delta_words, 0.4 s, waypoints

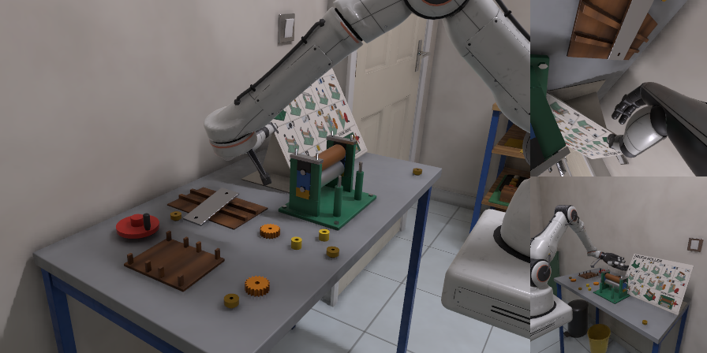R -4 332 1100, 56 0 83, -72 49 49, 35, tips 21 38 177, 34 94 178, 9 94 178, -14 57 94, -31 55 85. Base. Camera 496, 0 38 93, 100 -1 0

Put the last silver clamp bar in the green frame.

R right 24 away 36 tipaway 0 open 1t500500500i500500500m501500500r500499499l500500500 B500500500
